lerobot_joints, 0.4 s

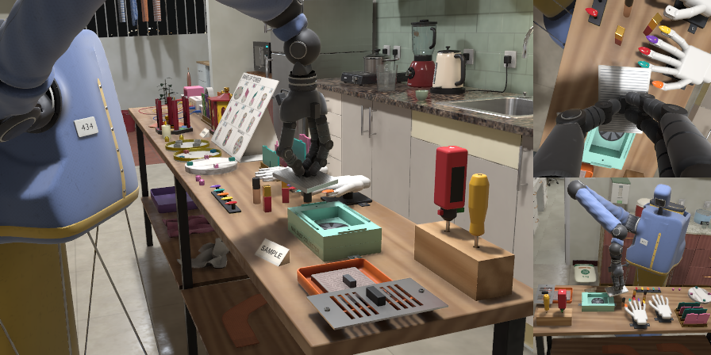R joints 127 25 -116 113 -60 29 130, 672 -16 990, -3 12 -99, 65 76 8, 5, tips 0 -14 176, 15 14 177, -15 14 177. Torso joints 553. Base. Camera 950 -1260 1300, -27 93 -25, 96 27 -4
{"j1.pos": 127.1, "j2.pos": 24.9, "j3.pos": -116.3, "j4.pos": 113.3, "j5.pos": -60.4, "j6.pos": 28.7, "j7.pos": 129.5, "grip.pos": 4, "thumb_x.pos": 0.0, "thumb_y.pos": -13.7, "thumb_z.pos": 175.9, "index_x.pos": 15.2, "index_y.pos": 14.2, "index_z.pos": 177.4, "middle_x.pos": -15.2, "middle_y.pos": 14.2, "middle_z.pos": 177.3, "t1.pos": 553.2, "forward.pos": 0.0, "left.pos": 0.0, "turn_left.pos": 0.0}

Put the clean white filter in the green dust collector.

{"j1.pos": 125.7, "j2.pos": 29.6, "j3.pos": -119.7, "j4.pos": 108.0, "j5.pos": -61.7, "j6.pos": 28.1, "j7.pos": 131.7, "grip.pos": 0, "thumb_x.pos": 0.0, "thumb_y.pos": 13.3, "thumb_z.pos": 161.9, "index_x.pos": 15.2, "index_y.pos": -7.7, "index_z.pos": 167.4, "middle_x.pos": -15.2, "middle_y.pos": -6.3, "middle_z.pos": 167.8, "t1.pos": 552.8, "forward.pos": 0.0, "left.pos": 0.1, "turn_left.pos": 0.0}
